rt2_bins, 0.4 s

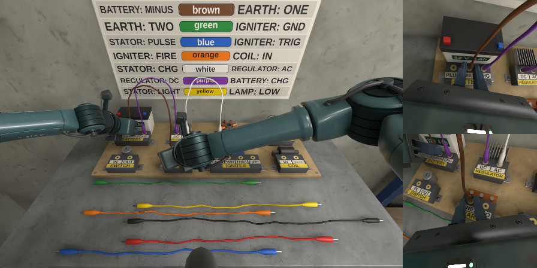R 511 82 57, 61 36 -71, 51 -86 0, 19. L 631 243 59, 69 -12 -71, -16 -99 0, 16. Base. Head 0 40. Camera 114 0 475, 76 0 -64, 0 -100 0

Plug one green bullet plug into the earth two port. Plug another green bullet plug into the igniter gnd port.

0 126 126 132 128 128 128 197 125 128 131 128 128 128 197 128 128 128 128 128
